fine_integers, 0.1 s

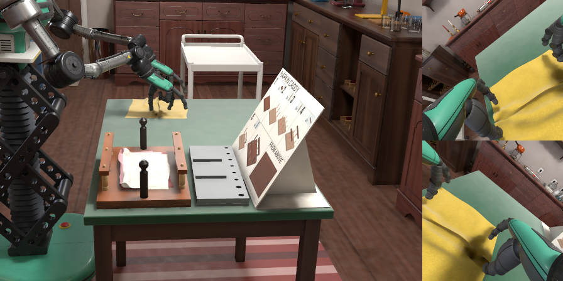R 466 45 798, -1 4 -100, 100 -1 -1, 80, tips 9 7 125, 22 72 126, 4 132 118, -10 38 59, -21 37 55. L 482 240 797, 0 -5 -100, -100 1 -1, 80, tips 6 1 123, 21 -57 126, 4 -131 118, -10 -38 58, -21 -37 55. Base. Camera 371 -1967 1406, 13 93 -34, 99 -13 3
46611,4453,79803,-22111,-21882,-327,7995,944,674,12484,2169,7177,12649,388,13160,11826,-979,3782,5881,-2120,3739,5472,48185,23982,79682,21903,-22110,559,8017,616,108,12345,2051,-5679,12556,384,-13139,11817,-1017,-3813,5824,-2130,-3733,5473,0,0,0

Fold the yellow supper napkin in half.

46609,4452,79804,-22111,-21881,-326,8260,831,102,12421,2169,6377,12649,395,13163,11821,-991,3787,5888,-2057,3716,5506,48183,23975,79677,21901,-22108,564,8038,620,127,12341,2052,-5699,12562,388,-13146,11814,-1029,-3765,5882,-2043,-3712,5502,1,0,-1
